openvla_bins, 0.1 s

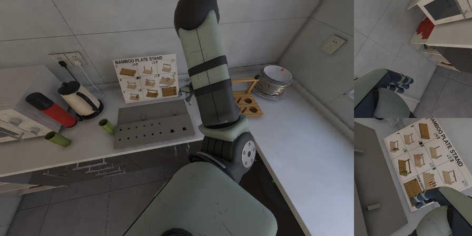R 46 -111 689, 1 55 83, -61 -66 44, 76, tips 12 -5 105, 20 83 105, 5 84 105, -8 34 55. L -571 332 195, -1 55 84, 99 10 -6, 81, tips 13 10 103, 18 -89 104, 3 -89 105, -11 -90 102. Base. Head -48 56. Camera 1501, 0 -55 -83

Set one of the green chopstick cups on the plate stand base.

109 130 127 128 123 120 238 128 128 128 128 128 128 128 128 128 128 128 128 128 128 128 128 128 128 255 128 128 128 128 128 128 128 128 128 128 128 128 128 128 128 128 128
